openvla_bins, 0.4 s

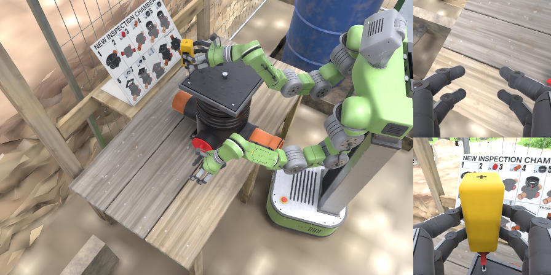R -73 -323 1284, -94 -5 33, 23 -81 54, 34, tips 17 -24 146, 18 26 146, -18 26 146, -18 -24 145. L -40 142 1341, -57 44 69, 17 -76 63, 45, tips 19 30 147, 18 -31 146, -18 -31 147, -18 31 147. Base. Camera 1474, 0 -55 -83

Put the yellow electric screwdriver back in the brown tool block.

128 127 126 128 126 125 39 128 128 128 128 128 128 128 128 128 128 128 128 128 128 128 128 128 128 92 128 128 128 128 128 128 128 128 128 128 128 128 128 128 128
